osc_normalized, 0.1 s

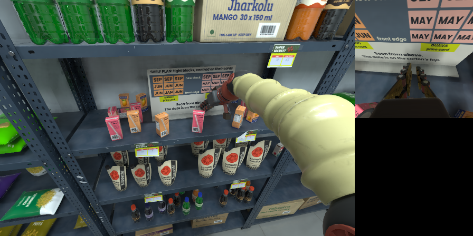R 662 -72 56, 72 10 -69, 13 -99 -1, 14. Base. Head -10 32. Camera 63 175 396, 83 -15 -53, -17 -98 0

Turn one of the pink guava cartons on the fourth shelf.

[-0.027, -0.009, 0.031, 0.008, -0.016, 0.072, 0.18, 0.000, 0.000, 0.000, 0.000, 0.000]
